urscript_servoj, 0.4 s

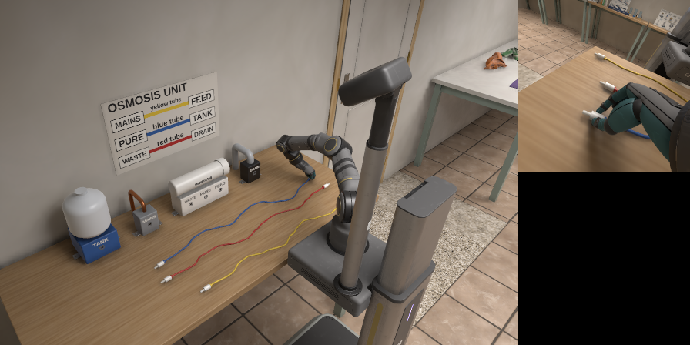R joints 43 70 45 61 113 -98 14, 467 -271 17, 10 -44 -89, -99 1 -12, 3, tips 13 29 104, 16 50 106, 6 38 53. Torso joints 556. Base. Camera -481 944 1074, 60 -57 -56, -68 -74 2
servoj([0.7476, 1.2251, 0.7811, 1.0697, 1.9713, -1.7068, 0.2439])
rq_move(247)
set_thumb([0.013, 0.029, 0.104])
set_index([0.016, 0.050, 0.106])
set_middle([0.006, 0.038, 0.053])
set_torso([0.556])
set_base([0.000, 0.000, 0.0000])

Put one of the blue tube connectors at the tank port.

rq_move(233)
set_thumb([0.013, 0.026, 0.104])
set_index([0.015, 0.054, 0.106])
set_middle([0.006, 0.038, 0.052])
